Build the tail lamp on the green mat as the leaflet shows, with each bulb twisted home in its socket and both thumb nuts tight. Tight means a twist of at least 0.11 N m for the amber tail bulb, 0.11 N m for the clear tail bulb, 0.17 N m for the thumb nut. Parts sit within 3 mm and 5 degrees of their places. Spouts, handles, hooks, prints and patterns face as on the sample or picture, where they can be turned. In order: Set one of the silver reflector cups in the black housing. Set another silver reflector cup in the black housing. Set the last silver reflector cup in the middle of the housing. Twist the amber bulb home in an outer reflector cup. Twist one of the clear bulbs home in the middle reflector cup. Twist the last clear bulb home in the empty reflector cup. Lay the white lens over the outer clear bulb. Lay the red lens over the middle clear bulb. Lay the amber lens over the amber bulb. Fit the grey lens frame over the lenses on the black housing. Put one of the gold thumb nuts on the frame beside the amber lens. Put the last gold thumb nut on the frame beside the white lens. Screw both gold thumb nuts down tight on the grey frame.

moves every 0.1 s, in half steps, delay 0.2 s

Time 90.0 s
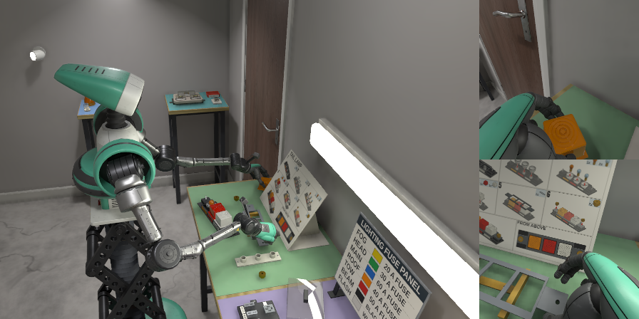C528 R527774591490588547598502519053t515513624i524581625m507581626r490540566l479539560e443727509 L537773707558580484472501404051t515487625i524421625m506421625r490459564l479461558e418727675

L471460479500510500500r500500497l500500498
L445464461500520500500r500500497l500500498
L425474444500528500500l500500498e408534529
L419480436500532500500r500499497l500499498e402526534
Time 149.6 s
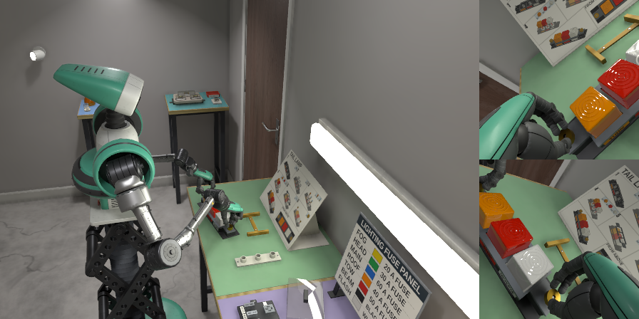C528 R493771609499600499580502560013t514533624i524561625m506561625r490540566l479539559e438734519 L465768669502600501400502492011t517466624i523439626m506442624r490460566l478461559e359728693

R502508501498616499500e464536608 L499510504498614501500t496502500m501493504
R499506502498610499500t503499500e476522610 L501508504496606499500t496502500m501491505
R499496504498574499500t504498501m500499499 L503498503496572499500m501489505
R499486504498526499500t506497501 L502488501498526499500i501502499m501487505
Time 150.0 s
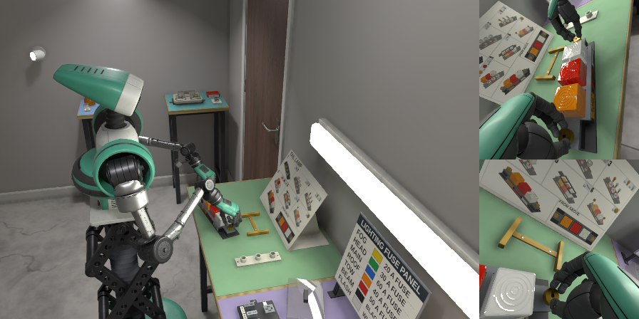C528 R493771608498600498599501483011t511535623i524561625m506561626r490540566l479539559e430742540 L465769669501600501425500566010t514467624i524438626m506445623r490460566l478461559e368713710

R502486501501468498500t503497501 L501488498498468499500t501500500m501488504e478508491
R501492496501420498500t500499500m500498499 L497494495499422502500t502499500m500494501e451532467
R499496496500394500500t498500500 L496498493499396502500i499499500m500504498
R499496496502386501500 L499498496500386500500m499507497e459572421
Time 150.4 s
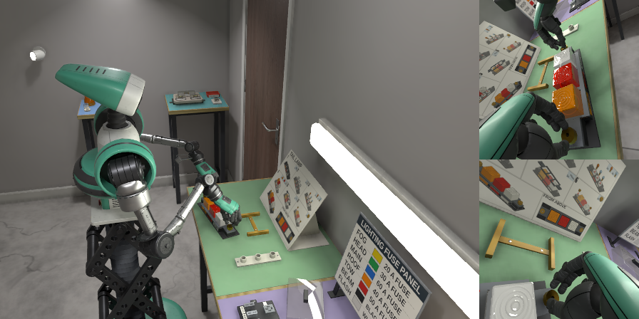C528 R493769609498600497599501489014t517532625i524561625m506561626r490540566l479539559e430742542 L465767669501600500421501561016t513468624i524440625m507433628r490460566l478461559e368713710

R501498498502386501500 L502498501502384499500t501500500
R502498501502386501500 L504498501502384499500
R504498501502386501500 L504498501502384501500m500501500
R502498499503386503500 L502500499502384501500
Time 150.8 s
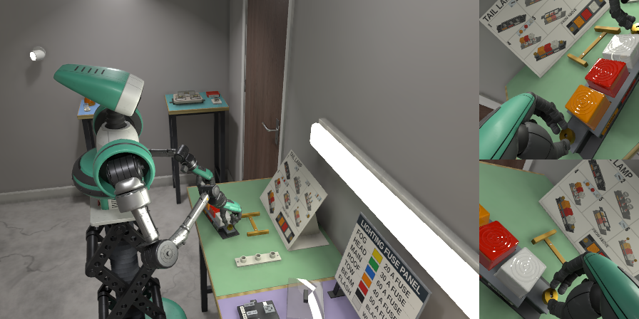C528 R493770608499600496577503564013t515532624i524561625m506560625r490540566l479539559e437736521 L465767669501600499401501486013t515467624i523439625m506439625r490460566l478461559e359727695

R502498499503386503500 L501498498502384501500
R504498499504388501500 L501498496502388501500
R504504501504422501500 L501508496501422502500
R501516502 L501518498
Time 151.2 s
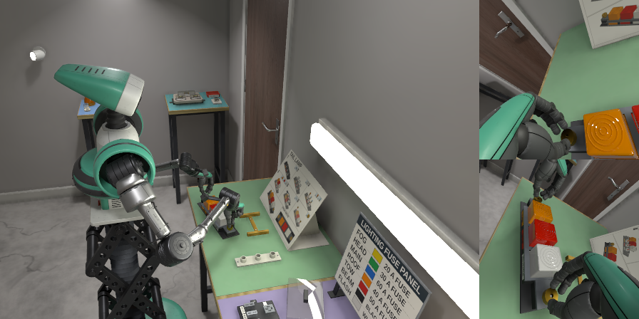C528 R493770608499600497505503600013t515532624i524561625m506560625r490540566l479539559e451724514 L465766669503600499444501417013t515467624i523439625m506439625r490460566l478461559e367742670

R498516501499530502500 L500516500501530502500
R499510498498582499500m500502501e455522470 L496512499499582502500e441478580
R499510498498608499500t501501500e439534474 L496512499500610500500e425460613
R501510498500616500500e434544497 L498512499500618500500m501496502e432442624
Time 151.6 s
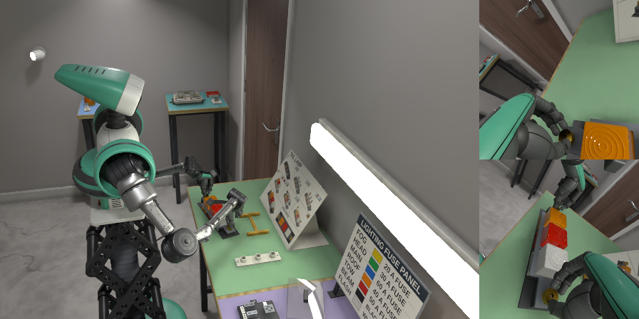C528 R493771609499600498497502600013t514532624i524561625m506559624r490540566l479539559e455723516 L466768669502600500451501413011t517467624i523439625m506441624r490460566l478461559e372744662

R502510499500618500500 L500510500499618502500t496503501m501495503e452426627
R505508497500618500500m500499501 L502510501499618502500t494504501m501494503e476412631
R504508501500618500500 L500510500499618502500m501493503
R501508502500618500500t503499500m500499500 L499510504498618499500t494505501i501501501m501492504
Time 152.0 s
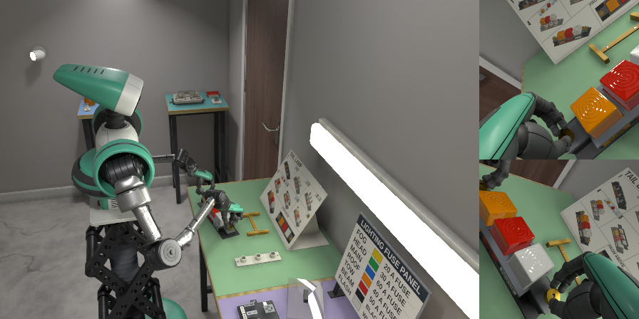C528 R493771608499600498571502571013t513534624i524561625m506562626r490540566l479539559e442731515 L465768668501600500403502477008t518464624i523439625m506443623r490460566l478461559e360733686

R499508504498614499500i499500500m500499499 L500510506496614499500t493505501m501491504
R499506504498610499500t506497501e471524610 L502510509498608499500t493506501e550456544
R501496504498582499500 L504498507498580499500t495505501m501489505
R501480502498540499500t506496502 L503482503498540499500i499501499m501488506
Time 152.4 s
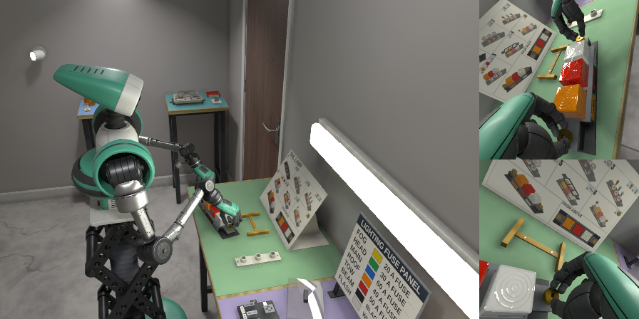C528 R493771609498600498599501487011t512536623i523561625m506562626r490540566l479539559e430742539 L464769668501600501422500563011t513468624i524438626m506444623r490460566l478461559e367713710

R500474500t504497501 L502478501t502499500m500490505
Rt499500500 L499484498t504497500m500498501
R499494498t497501500 Lm499505498
Lm499507497
